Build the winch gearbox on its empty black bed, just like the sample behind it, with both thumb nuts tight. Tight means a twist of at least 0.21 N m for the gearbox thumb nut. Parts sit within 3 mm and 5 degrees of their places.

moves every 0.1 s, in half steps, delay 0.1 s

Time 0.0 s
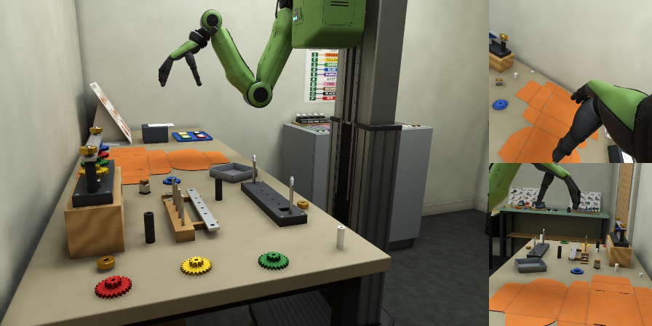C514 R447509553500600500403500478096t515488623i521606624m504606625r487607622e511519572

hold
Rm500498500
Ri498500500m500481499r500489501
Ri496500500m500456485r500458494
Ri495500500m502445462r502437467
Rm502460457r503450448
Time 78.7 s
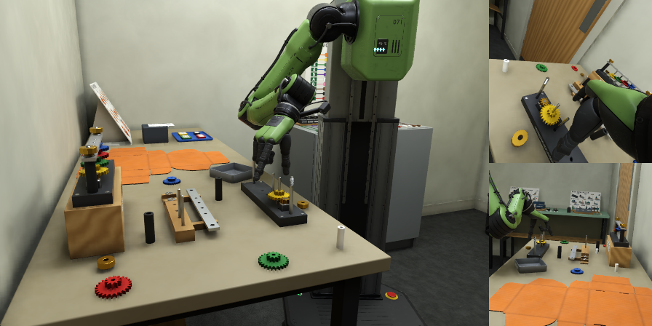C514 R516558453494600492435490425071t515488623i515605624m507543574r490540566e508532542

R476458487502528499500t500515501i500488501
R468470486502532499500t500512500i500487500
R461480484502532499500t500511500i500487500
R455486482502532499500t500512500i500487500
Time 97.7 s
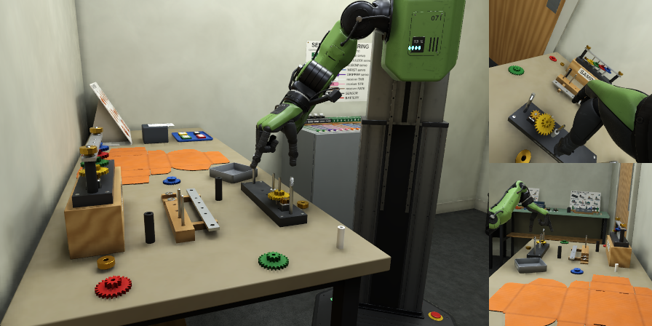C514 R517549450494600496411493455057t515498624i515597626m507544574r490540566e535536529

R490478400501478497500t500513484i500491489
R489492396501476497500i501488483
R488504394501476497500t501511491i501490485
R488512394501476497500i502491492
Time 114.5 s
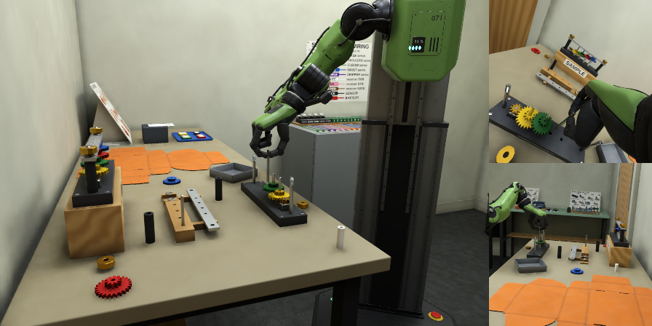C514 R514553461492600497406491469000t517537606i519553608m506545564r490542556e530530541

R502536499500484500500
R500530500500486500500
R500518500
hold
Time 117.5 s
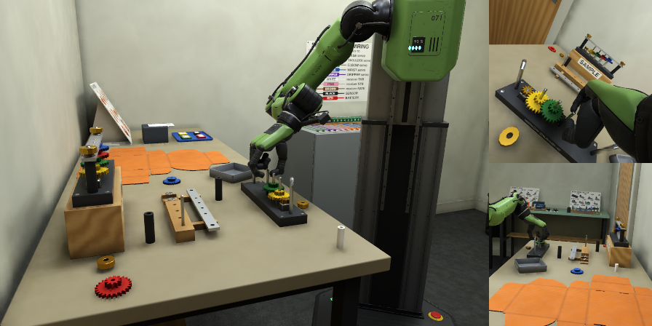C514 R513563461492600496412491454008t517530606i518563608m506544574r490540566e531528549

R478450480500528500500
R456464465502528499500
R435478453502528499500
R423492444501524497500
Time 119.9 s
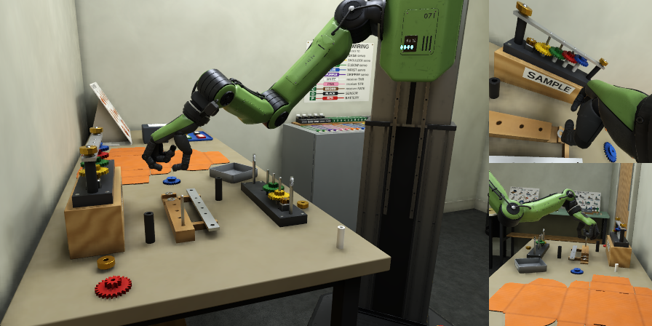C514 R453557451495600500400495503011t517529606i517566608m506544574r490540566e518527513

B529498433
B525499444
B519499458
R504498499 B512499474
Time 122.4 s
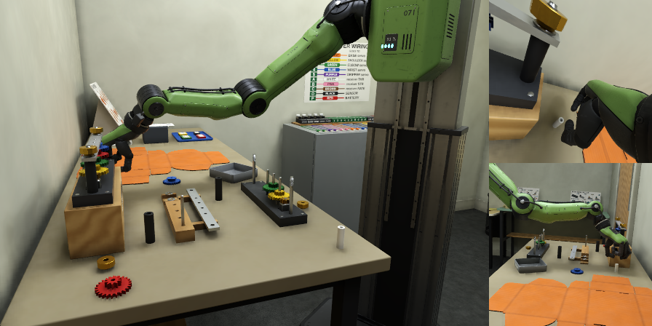C514 R413566477495600500401495514011t517529606i517566608m506544574r490540566e504519512

R499538490502490499500
R499544490500490500500
R498538494500494500500
R500522500500496500500
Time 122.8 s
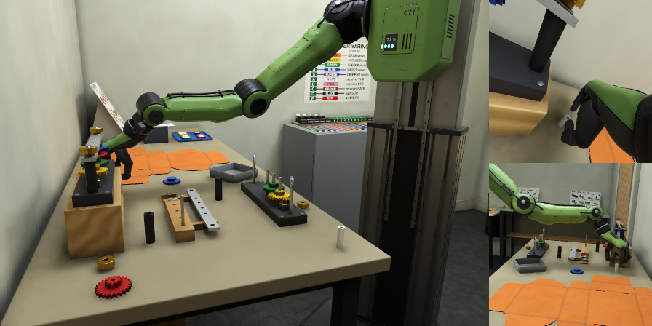C514 R413572476495600501400495509011t517529606i517566608m506544574r490540566e505519509

hold
hold
hold
Rt500504500i500496500
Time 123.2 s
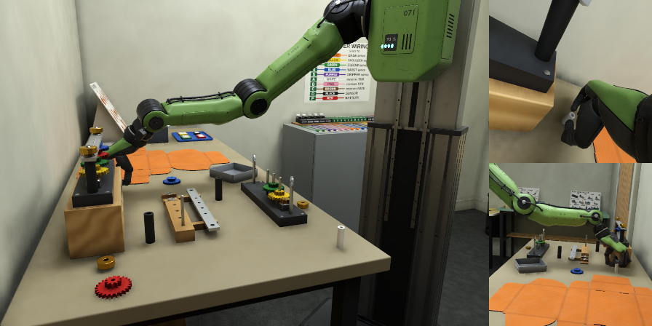C514 R413575476495600501400495507011t517529606i517566608m506544574r490540566e505519509

Rt500505500i501495500
Ri501495500
Ri501495500
Rt500501500i500495500
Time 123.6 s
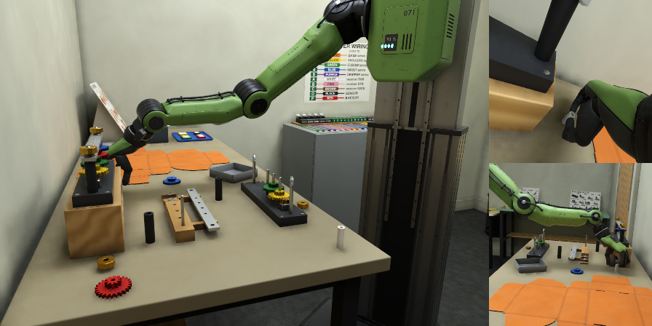C514 R413575476495600501400495507004t517533606i518561608m506544574r490540566e505519509

Rt500501500i500495500
Rt500499499i500499499m500500499
Rt501502498i501497497m500500497r500500498
Rt501504497i501496497r500500497
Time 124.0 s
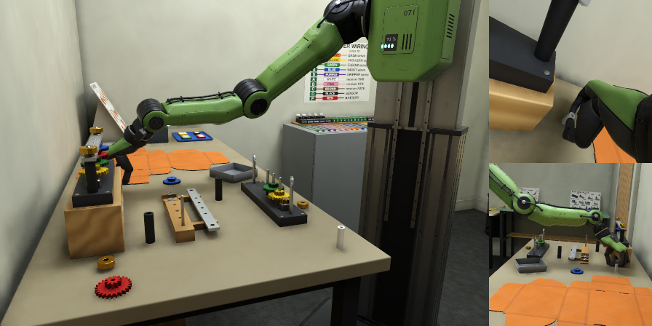C514 R413574476495600501400495507003t517533606i518557608m506544574r490540566e505519509

Ri501497498m500500497r500500497
Rt500505498i500495498m500500497r500500497
Rm500500497r500500497
Ri501495498m500500497r500500497
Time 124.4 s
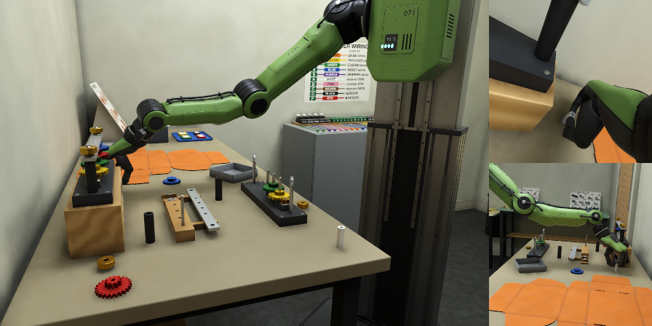C514 R413575476495600501400495507001t518534605i518557607m507544570r490540562e505519509

R502496499m500500497r500501497
R508474497500504500500
R520452497500508500500m500500497r500501498
R545436495500510500500
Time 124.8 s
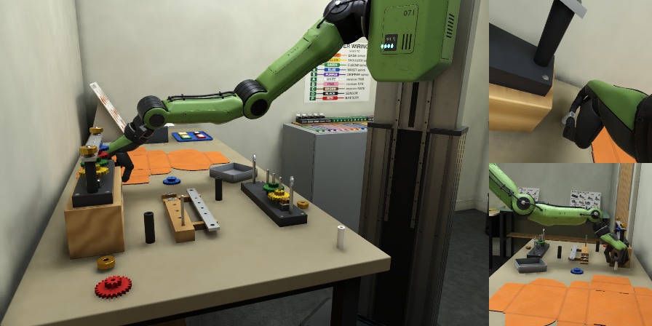C514 R414571475495600501401495509001t517534606i519557608m507544566r490541558e505519510

R571434492500510500500m500500497r500501498
R588436491
R593442489502504499500
R597448487501500497500
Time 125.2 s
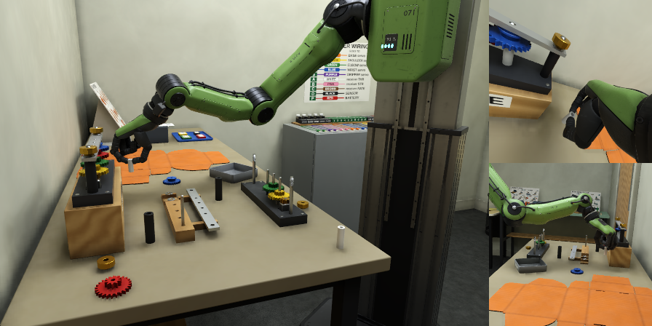C514 R429558474494600501401494514001t517535606i519557608m507544563r490542556e510525518

R601452486501498497500
R601456486501494497500
R597460487501490497500
R583468488501488497500
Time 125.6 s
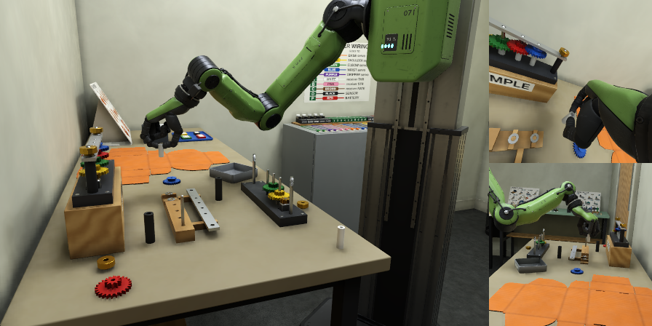C514 R449547472494600501401494512001t517535606i519557608m507544563r490542556e515530524

R564478488499490498500
R535490492499494498500
R513496495
hold
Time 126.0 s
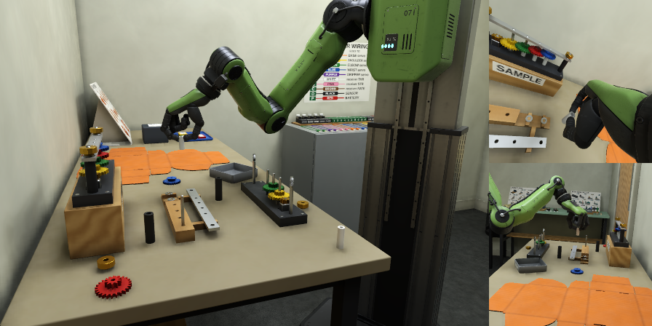C514 R461543471495600501400495506001t517535606i519557608m507544563r490542556e519532526

R499500498
hold
B493500504
B480500510
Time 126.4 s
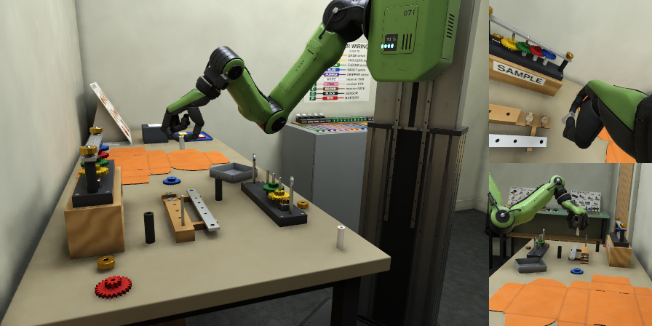C514 R461543470495600501400495506001t517535606i519557608m507544563r490542556e519533526

B465499518
B454499525
B445499529
R502498499 B439498531
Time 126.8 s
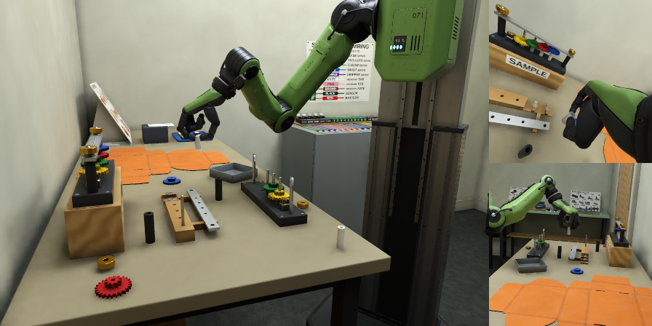C514 R472543474495600500400495500001t517535606i519557608m507544563r490542556e526533531

B437498533
B440498531
B445498527
B453499523
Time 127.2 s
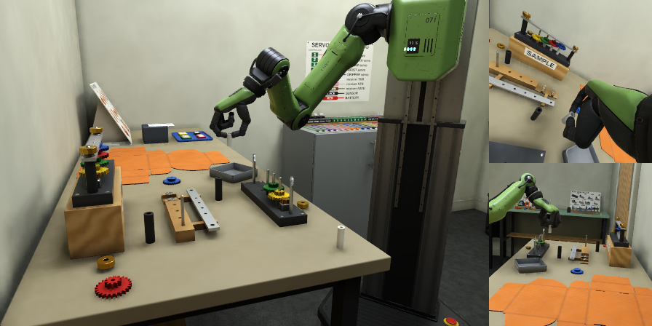C514 R492543481495600500401495491001t517535606i519557608m507544563r490542556e540533543

B465499516
R497504499 B480500510
R497504497 B493500507
B500500516
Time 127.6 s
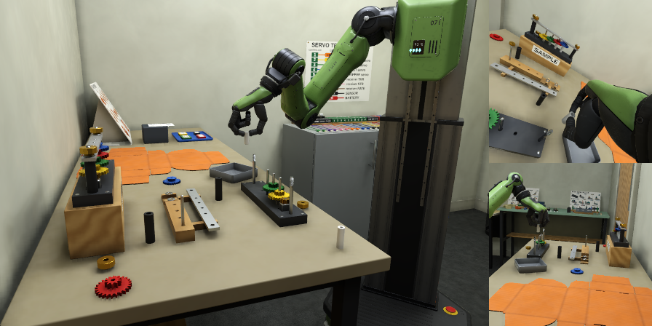C514 R501543487495600499401495486001t517535606i519557608m507544563r490542556e548533551

R498502494 B501500534
B500500548
R504496499 B500500551
R502498499 B500500542
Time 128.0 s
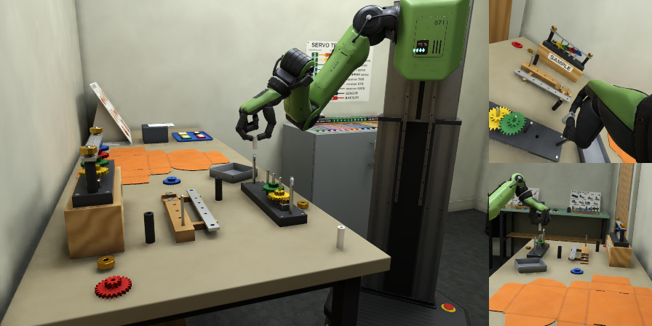C514 R508543471495600499403495476001t517535606i519557608m507544563r490542556e548533543

B500500524
hold
R499500504
hold
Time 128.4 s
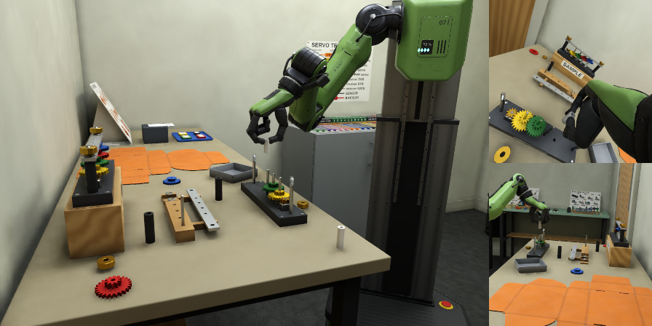C514 R513543463495600499405495470001t517535606i519557608m507544563r490542556e548533535

hold
hold
R502514499500498500500
R504528499500494500500
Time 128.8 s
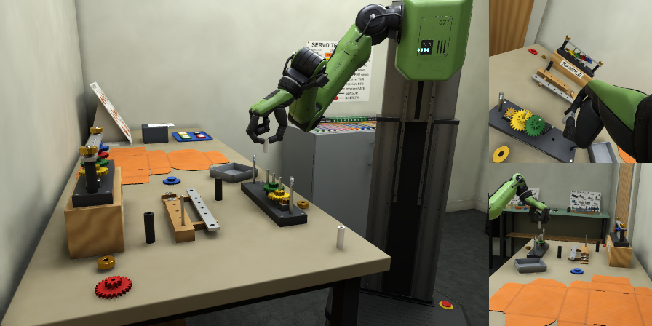C514 R512543463495600499405495471001t517535606i519557608m507544563r490542556e548533535

R504534499500492500500
R504532499500494500500
R504520499500496500500
hold
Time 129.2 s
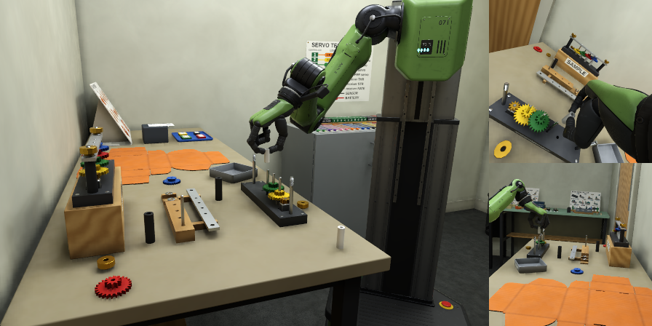C514 R513550463495600499406495466001t517535606i519557608m507544563r490542556e550534538

hold
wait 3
R501498497
hold
hold
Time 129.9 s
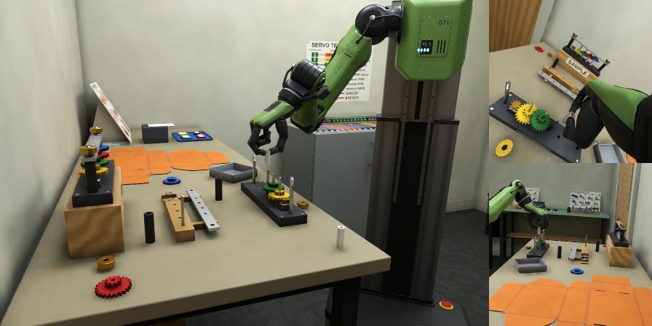C514 R513550463495600499406495466001t517535606i519557608m507544563r490542556e551535539

hold
R501508496499492503500
R503516490498484507500
R504520494499484504500
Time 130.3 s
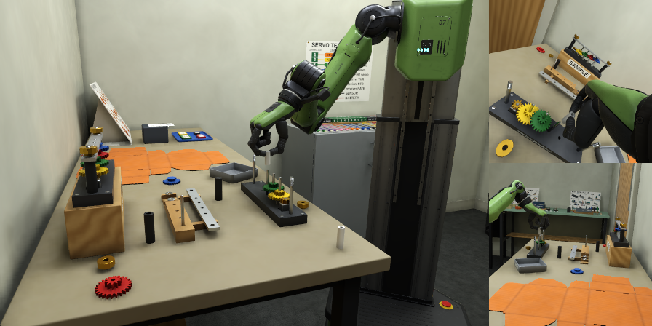C514 R513551462494600498408494462001t517535606i519557608m507544563r490542556e551535539

R501520497501490502500
R500514500
hold
hold
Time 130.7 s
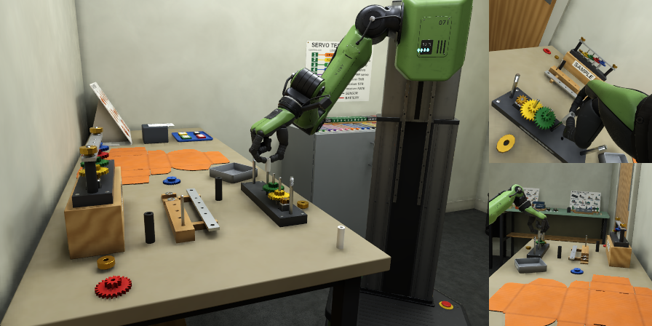C514 R514555461492600498410492457001t517535606i519557608m507544563r490542556e552536541

hold
R500518500500496500500
R500538500500492500500t502504499m500501500r500501500
R500556500500490500500
R500558500498490501500
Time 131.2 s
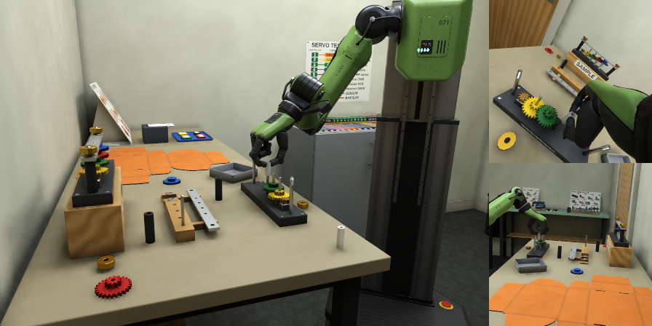C514 R514559461492600498411492454001t518534606i519557608m507544563r490542556e553537543

R502550499500492500500
R502536499500494500500
R502520499
hold
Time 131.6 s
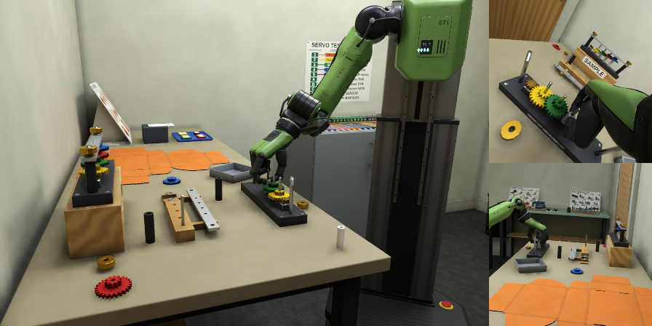C514 R514569461493600497414492449002t518534606i519557608m507545563r490543556e556538546

R500500500
hold
Rt500503498i500496498
Rt500501500i500499500
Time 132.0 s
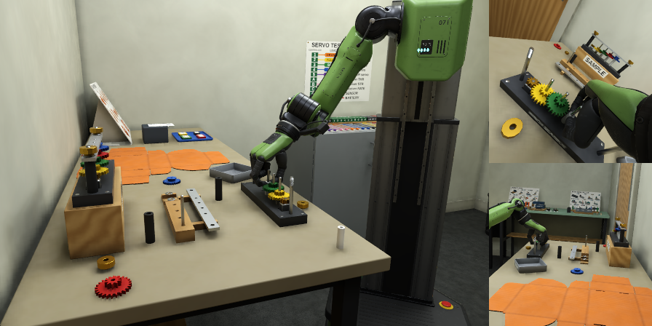C514 R514570461493600497415492448002t519534606i519557608m507545563r490543556e556539546

Rt500499500i500501500
Rt500498500i500502500
Rt500496500i500503499
Rt500495502i500504500
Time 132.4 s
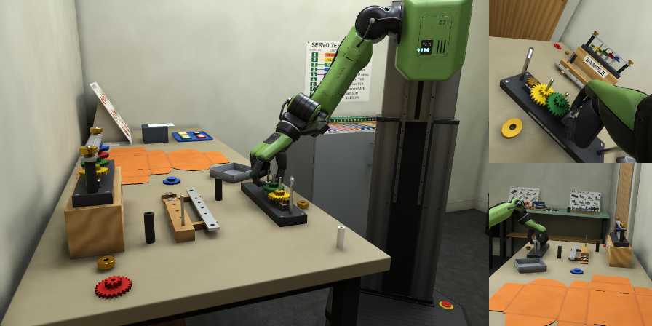C514 R514570461493600497415492449003t518533606i518558608m507545563r490543556e556539546

Rt500497500i500504500m500500502r500499501
Rt499500500m500499506r500499505
Ri499502500m500500506r500499505
Rm500500506r500499505
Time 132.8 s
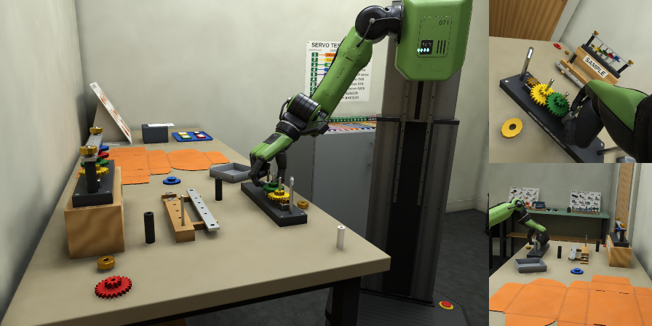C514 R514570461493600497415492449009t518529607i518563608m507544565r490542558e556539546

Rm500500505r500499505
Rm500499504r500499504
Rm500500502r500499503
R500496500t500496500i500504500m500500502
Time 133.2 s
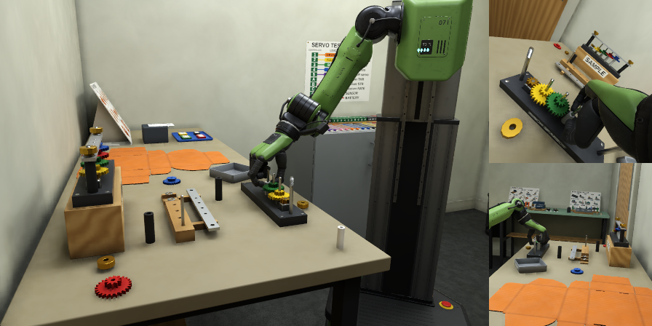C514 R514570461493600497415492449009t517530607i518564608m507544573r490541565e556539546

R500480500500502500500t499493501i499506500
R501458497500506500500
R499434496500512500500t500497500
R492424496500516500500i500501500
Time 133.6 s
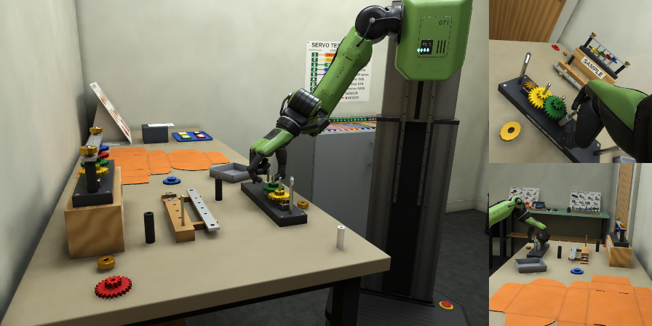C514 R514565461492600497414492450018t517524607i517569608m507544574r490540566e555538545

R475436488501522497500t500500499
R455454480502526493500
R442472474503526490500
R438484473503524490500
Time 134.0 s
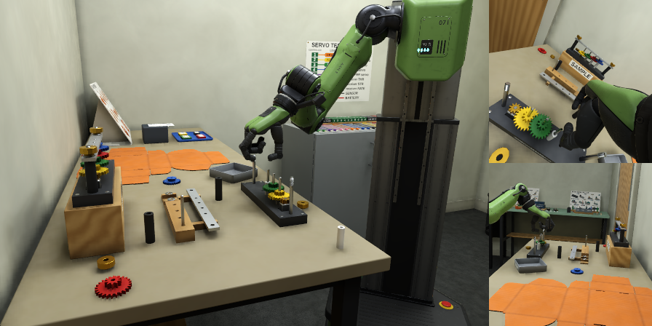C514 R509552459495600498407494464019t517523606i517570608m507544575r490540566e550534536

R443490476502518493500
R451494481501510496500
R471496491500504500500
hold
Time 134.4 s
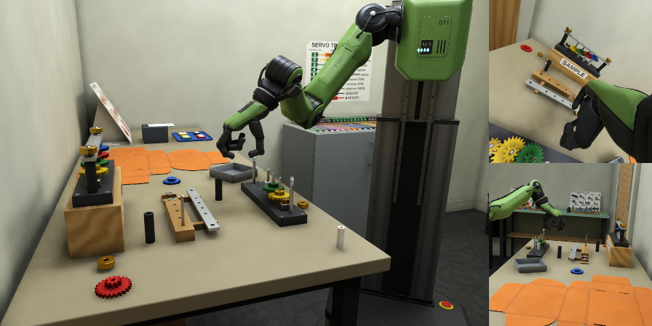C514 R497550453501600500403501477019t517523606i517570608m507544575r490540566e546528524

hold
R501500502
hold
hold
